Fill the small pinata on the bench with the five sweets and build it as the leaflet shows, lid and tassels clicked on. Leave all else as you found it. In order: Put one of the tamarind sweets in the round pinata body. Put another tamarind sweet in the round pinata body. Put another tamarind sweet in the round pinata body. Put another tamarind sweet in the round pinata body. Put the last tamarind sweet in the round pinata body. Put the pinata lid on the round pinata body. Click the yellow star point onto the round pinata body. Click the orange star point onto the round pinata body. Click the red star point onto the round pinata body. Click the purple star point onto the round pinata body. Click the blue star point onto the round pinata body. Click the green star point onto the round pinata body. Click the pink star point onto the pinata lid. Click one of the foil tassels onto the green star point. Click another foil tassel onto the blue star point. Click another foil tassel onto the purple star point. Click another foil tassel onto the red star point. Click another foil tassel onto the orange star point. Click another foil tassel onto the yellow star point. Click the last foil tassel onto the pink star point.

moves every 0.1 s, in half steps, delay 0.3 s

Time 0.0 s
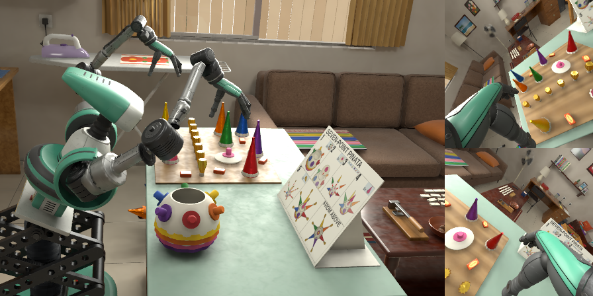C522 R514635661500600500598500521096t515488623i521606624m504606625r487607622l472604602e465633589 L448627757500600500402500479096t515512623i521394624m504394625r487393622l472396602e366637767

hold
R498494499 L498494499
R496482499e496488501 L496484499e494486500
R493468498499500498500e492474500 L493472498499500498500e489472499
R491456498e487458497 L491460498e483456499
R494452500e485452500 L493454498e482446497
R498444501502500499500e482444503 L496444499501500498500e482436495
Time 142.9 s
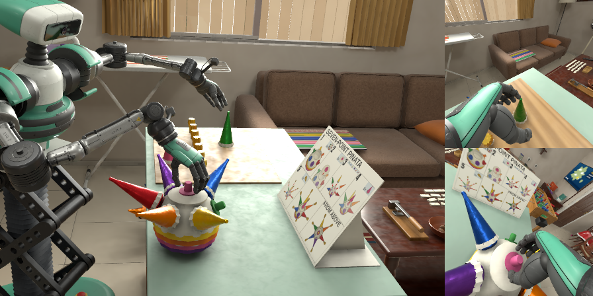C522 R486654559499600500597501477044t515517624i521576626m504576625r487577621l473579609e393628520 L509653744556582488483497402067t515494624i521413625m504412625r488412621l472409609e397610754

L504514499
hold
hold
hold
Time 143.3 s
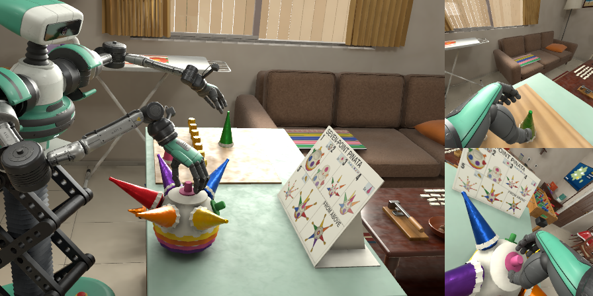C522 R486654559499600500597501477044t515517624i521576626m504576625r487577621l473579609e393628520 L510658751557582492486500401067t515494624i521413625m504412625r488412621l472409609e397610754

R500500500500502500500t500505500i500493500m500495500r500495500l500494500 L506518498t500493500i500505500m500505500r500505500l500507501
R499502498 L513538496
Rt500505500i500493500m500495500r500495500l500494500 L517554495i500505500m500505500r500505500l500506500
Rt500504500i500493499m500495500r500495500l500495500 L520558497t500495500i500505500m500505500r500505500l500504500
Rt500504500i500493500m500495500r500495500l500495500 L518558497t500496500i500505500m500505500r500505500l500504500
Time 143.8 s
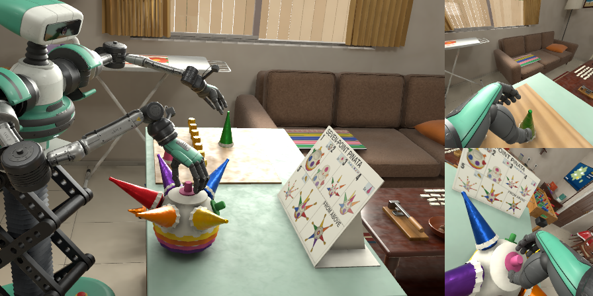C522 R486654559499600500597501476039t515519624i521573626m504574625r487575621l473576609e393629520 L510661751557582492486501401062t515492624i521415625m504415625r488414621l472413609e399611754

Rt500504500i500493500m500495500r500495500l500495500 L516554498t500496500i500505500m500505500r500505500l500505500
Rt500504500i500495500m500495500r500495500l500495500 L514542498499500498500t500496500i500505500m500505500r500505500l500505500
Rt500504500i500493500m500495500r500495500l500495500 L510532499t500496500i500505500m500505500r500505500l500504500
Rt500505500i500498500m500495500r500495500l500496500 L504516499t500496500i500505500m500505500r500505500l500505500
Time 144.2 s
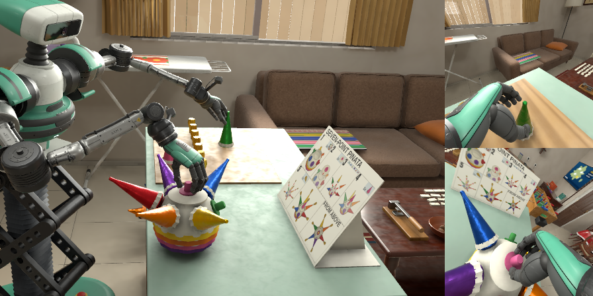C522 R486654559499600500597501476028t515524624i521565625m504569625r487569621l473570609e393629520 L514671750557582492486500401051t515486624i521420625m504420625r488419622l472419609e403613752

Rt500505500i500499499m500495500r500495500l500496500 Lt500496500i500505500m500505500r500505500l500505500
Rt499500500m500495500r500495500l500496500 Lt500496500i500505500m500505500r500505500l500505500
Rm500494500r500495500l500496500 Li500505500m500505500r500505500l500505500
Rt500506499i500494499m500499499r500494500l500495500 L500500500t500496500i500505500m500505500r500505500l500505500
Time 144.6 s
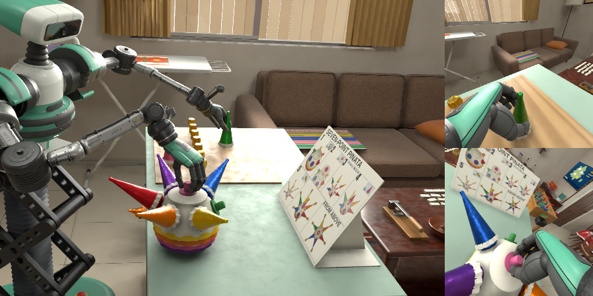C522 R486654559499600500597501476018t515528625i521561626m504562626r488562621l473564609e393629520 L516679750557581492486500401039t515481624i521427625m504427625r488426622l472425609e407614751

Rt501515496i500491498m500498498l500496500 Lt500496500i500505500m500505500r500505500l500505500
Rt501518495i499491498 Lt500501500i500505500m500499500r500505500l500505500
Rt501515495i499491497m500496498 Li500506500m500499500r500505500l500505500
Ri499490497m500495498r500499500l500499500 L500498500t500496499i500502499m500502499r500505500
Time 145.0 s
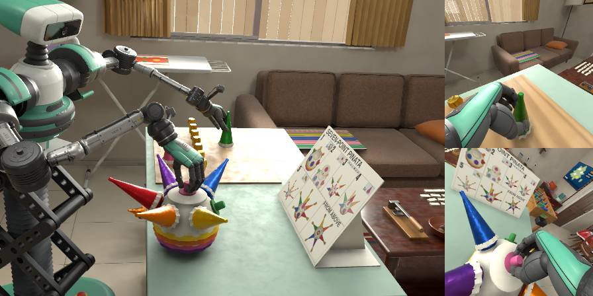C522 R486654559499600500597501476017t515528625i521561625m504559626r487557622l472559609e393629520 L516678750557581492486500401031t515478624i521432626m504432625r488431622l472431609e407614751

R500498500500490500500t501514496 L499488498t501487498i500504499m500505499
R500498500500478500500 L500474492498502501500t501485497i500504498
R498498501500466500500e484494488 L500460463494504502500t501489498
R498498501500456500500 L501452429488508501500t500489498i499507498m500505498
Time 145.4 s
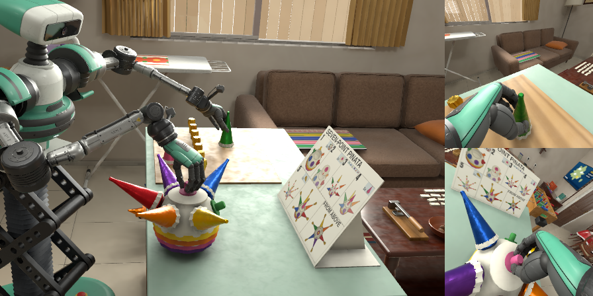C522 R486654559499600500597501476015t515531624i521561626m504560625r487554621l472556609e393629520 L516678750557581492486500401029t515478624i521436626m504432625r488438622l472437609e406614751

R500498500500450500500 L503454399482510503500t501488498i499508498m500506498
R499498498502448499500t500515495i499489496 L502464387480512503500t501485497i499509498
R500498500502448499500 L504470381478516504500t501483496i500509497m500506498
R500498500500450500500t499517495i499488496m500495498 L504472381476516505500t501481495i500510497m501507498
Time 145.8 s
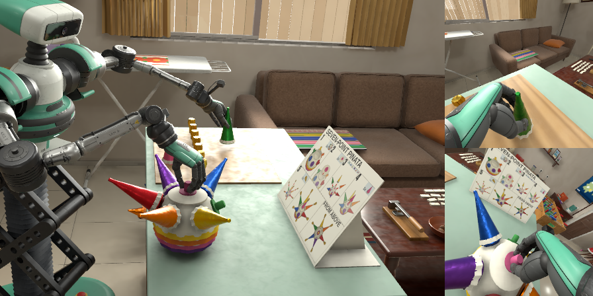C522 R486654559499600499600501503014t517531624i521561626m504560625r487554621l472556609e390628518 L516670740556581485482494402027t515476624i521436625m504432626r488439622l472437609e407613751

R501498502500454500500t499514496i499489497m500496498 L504474379474516505500e532494487
R500498500500456500500 L502476379472518506500t501480494i499512496m501509497r500502500l501502500
R500498500500458500500 L502474381472518504500
R500498500499458498500 L502480381471518506500
